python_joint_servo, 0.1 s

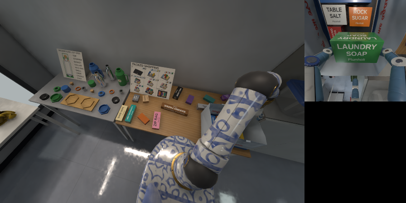R joints 15 46 -33 88 17 45 -21, 471 -373 202, -2 -23 -97, 87 -48 9, 117, tips 0 -60 147, 54 36 146, -65 37 147. Torso joints 573. Base. Camera 9 169 846, 55 14 -83, 26 -97 0
arm.servo_j([0.266, 0.798, -0.579, 1.537, 0.302, 0.786, -0.362])
arm.gripper.move(0.117)
arm.move_thumb(0.000, -0.060, 0.147)
arm.move_index(0.054, 0.036, 0.146)
arm.move_middle(-0.065, 0.037, 0.147)
torso.move(0.573)
base.move(0.000, 0.000, 0.000)

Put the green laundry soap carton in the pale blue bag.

arm.servo_j([0.291, 0.849, -0.540, 1.557, 0.328, 0.705, -0.377])
arm.gripper.move(0.102)
arm.move_thumb(0.000, -0.048, 0.147)
arm.move_index(0.044, 0.023, 0.147)
arm.move_middle(-0.064, 0.037, 0.147)
